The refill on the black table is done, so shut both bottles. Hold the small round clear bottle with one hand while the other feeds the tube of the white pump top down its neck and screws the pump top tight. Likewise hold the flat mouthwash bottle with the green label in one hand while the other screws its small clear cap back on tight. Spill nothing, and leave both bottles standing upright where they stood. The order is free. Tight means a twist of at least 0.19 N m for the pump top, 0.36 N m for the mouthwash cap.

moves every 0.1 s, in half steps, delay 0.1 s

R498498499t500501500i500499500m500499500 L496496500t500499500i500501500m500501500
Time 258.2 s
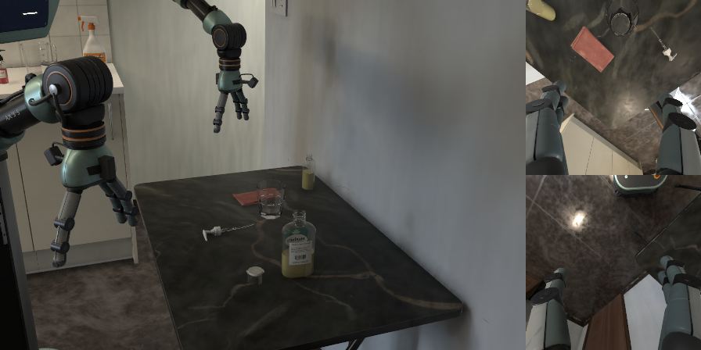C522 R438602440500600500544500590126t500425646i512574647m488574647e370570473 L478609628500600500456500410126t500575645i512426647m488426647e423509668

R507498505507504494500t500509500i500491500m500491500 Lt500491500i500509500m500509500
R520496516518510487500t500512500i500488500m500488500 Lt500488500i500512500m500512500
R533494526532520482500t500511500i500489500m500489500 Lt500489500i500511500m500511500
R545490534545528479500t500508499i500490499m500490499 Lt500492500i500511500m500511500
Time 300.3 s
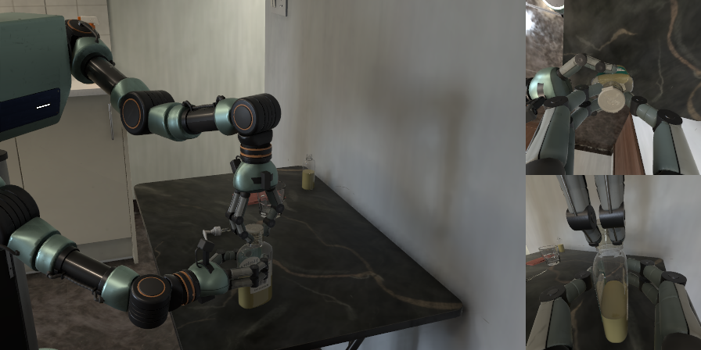C522 R498641491576502566566498424037t500472646i512525646m488525646e383613478 L499627492500600495583503556025t500521645i512478646m488480646e438581546

R498496499 L497498503500502500500
Rt500520493i500485496m500485496
Rt500506498i500496499m500496499
Rt500499500i500501500m500501500
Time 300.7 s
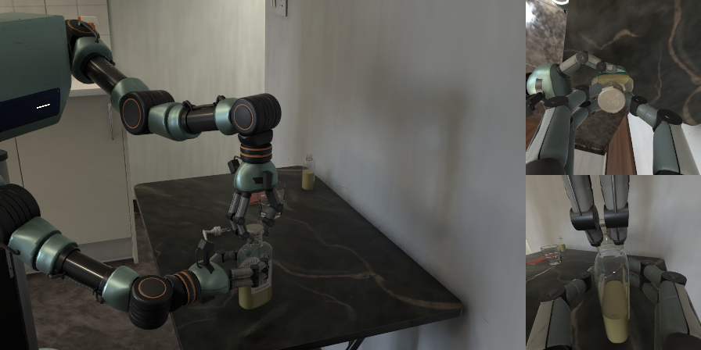C522 R498641491575502566566498425037t500472646i512525646m488526646e383612477 L499627492500600495581503558025t500521645i512478646m488480646e438581546

Rt500498500i500502500m500502500
Rt500498500i500503500m500503500
Rt500497500i500505500m500504500
Rt500490500i500511500m500510500
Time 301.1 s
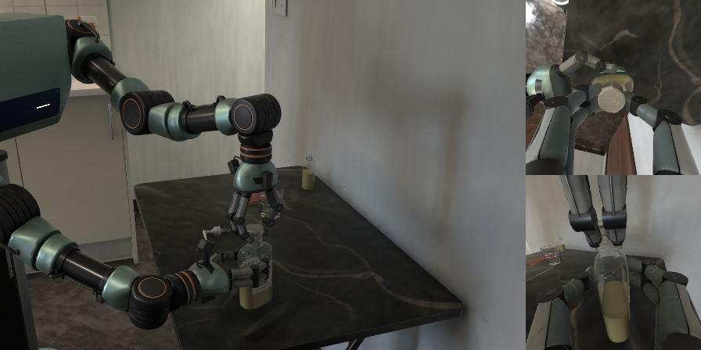C522 R498641490575502566566498425042t500468646i512528646m488528646e383612477 L499627493500600495581503558025t500521645i512478646m488480646e438581546

Rt500489499m500509500
Rt500493499m500507500
Rt500499500
R492498499
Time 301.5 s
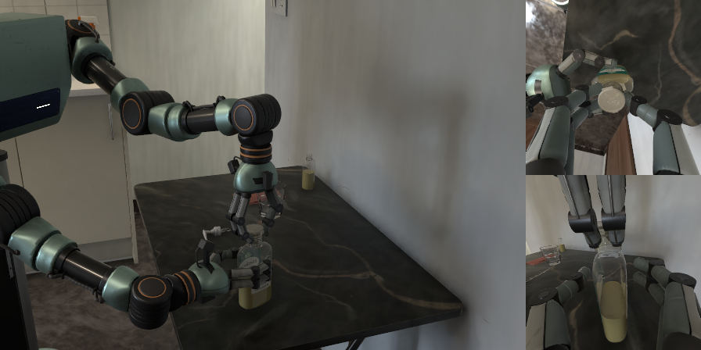C522 R498641490575502566566498425062t500458645i512537646m488537646e383612477 L499627493500600495581503559025t500521645i512478646m488480646e438581546

R478496485
R462496470
R449496459
R444496455 L500494506500502500500
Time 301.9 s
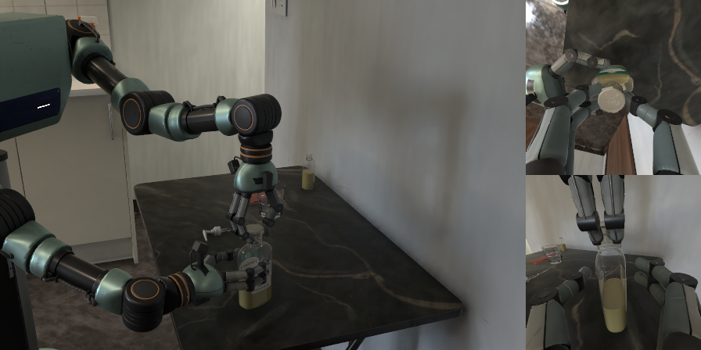C522 R494641487575502566566498425062t500460646i512538646m488538646e379615477 L499627493500600495581503558025t500521645i512478646m488480646e438581546

R453494461 L513492527502510501500
R466494472 L529490552504520500500
R481498488 L545490573504530500500
R493498497 L554490587504534500500
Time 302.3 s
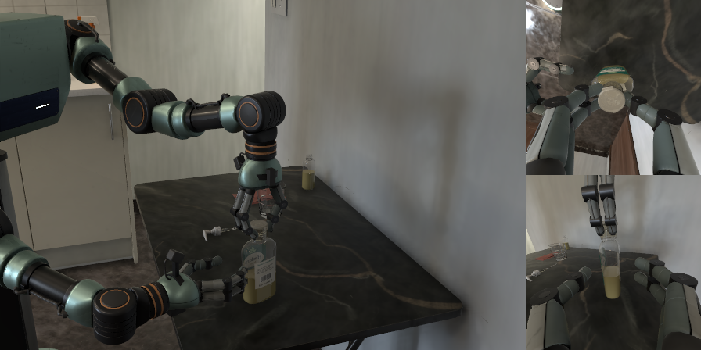C522 R485641479575502566566498425062t500460646i512538646m488538646e371620474 L502626497500600497585502553025t500521645i512478646m488480646e440581548

L559490593504536501500
R499496502 L555492592502538501500
L553502587501536498500
L543512577501530498500
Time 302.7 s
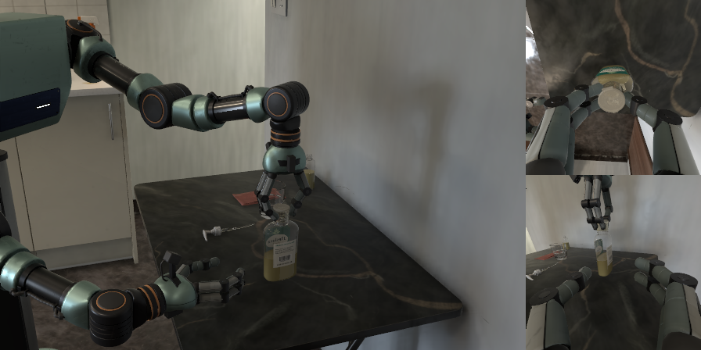C522 R484641479575502566566498425062t500460646i512538646m488538646e370620474 L514625515499600499596502529025t500521645i512478646m488480646e447580557

L535518560501524498500
L525518542501518498500
L510522523501510498500
L502522511
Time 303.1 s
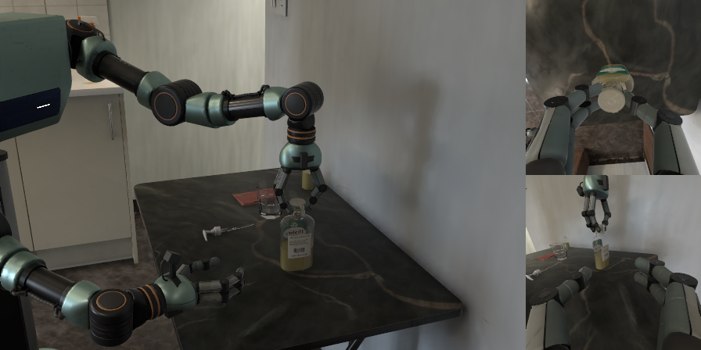C522 R484641479575502566566498425062t500460646i512538646m488538646e370620474 L522629528499600500599501512025t500521645i512478646m488480646e451579564

L498514506
hold
hold
Lt500475489i500523491
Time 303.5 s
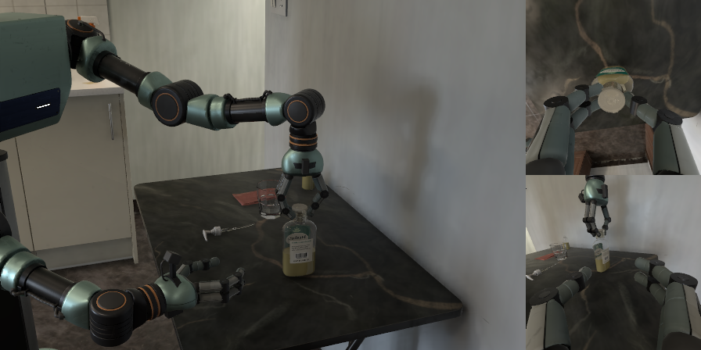C522 R484641479575502566566498425062t500460646i512538646m488538646e370620474 L523632529500600500600500510025t500521645i512478646m488480646e451580565

hold
L496496500500502500500
L494496500
L494496500500500500500
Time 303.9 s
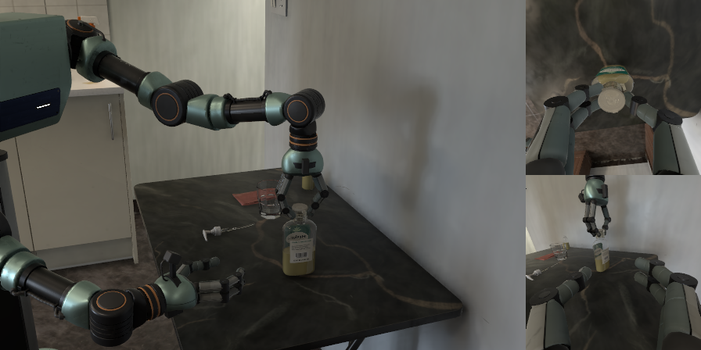C522 R484641479575502566566498425062t500460646i512538646m488538646e370620474 L523632529500600500600500510025t500521645i512478646m488480646e451580565

hold
hold
hold
L497498501
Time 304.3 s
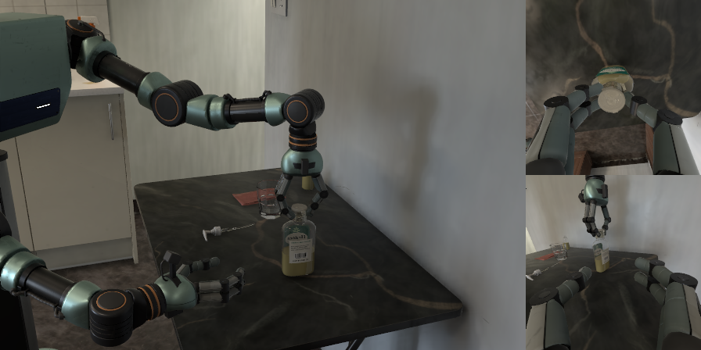C522 R484641479575502566566498425062t500460646i512538646m488538646e370620474 L523632529500600500600500510025t500521645i512478646m488480646e451580565

L497502503
L494504504
L494506504
L495504502
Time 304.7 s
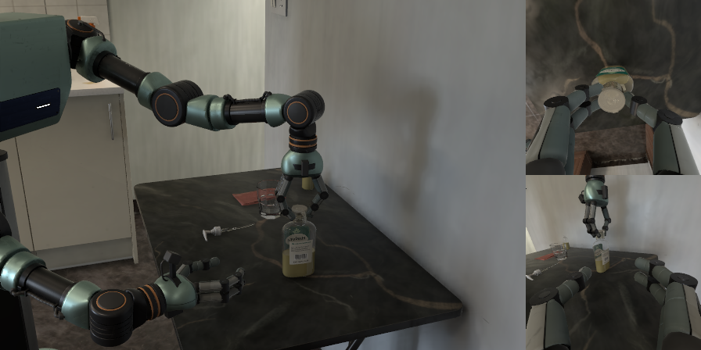C522 R484641479575502566566498425062t500460646i512538646m488538646e370620474 L523633529500600500600500510025t500521645i512478646m488480646e451581565

L496504500
L496506500
L495496502
hold
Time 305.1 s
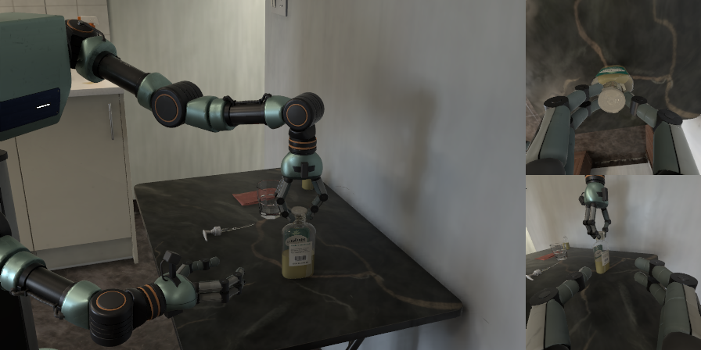C522 R484641479575502566566498425062t500460646i512538646m488538646e370620474 L523634529500600500600500510025t500521645i512478646m488480646e451581565

hold
L497496501
hold
hold
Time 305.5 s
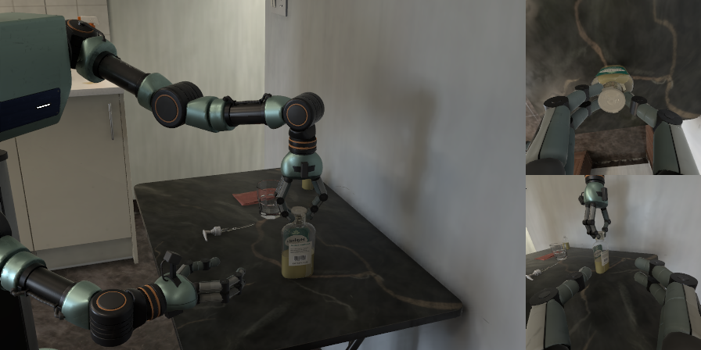C522 R484641479575502566566498425062t500460646i512538646m488538646e370620474 L523634529500600500600500510025t500521645i512478646m488480646e451581565

Rt500498500i500503500m500503500 Lt500479491i500518493m500516494
Lt500492497i500507498m500506498
Lt500501500i500499500m500499500
Lt500502500i500498500m500498500
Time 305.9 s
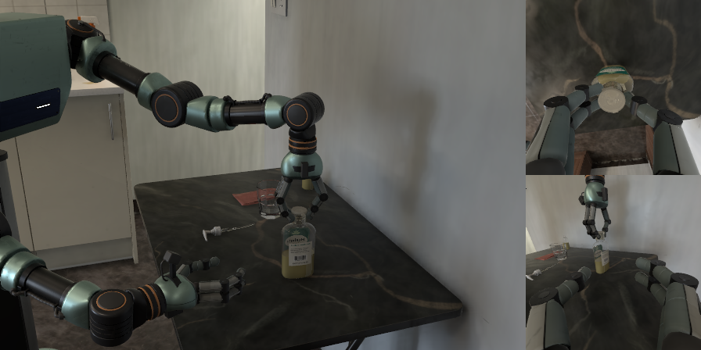C522 R484641479575502566566498425064t500459646i512540646m488540646e370620474 L523634529500600500600500510026t500521645i512478646m488479646e451581565

Lt500503500i500497500m500497500
Lt500503500i500496500m500496500
Lt500512500i500489500m500489500
Lm500489500
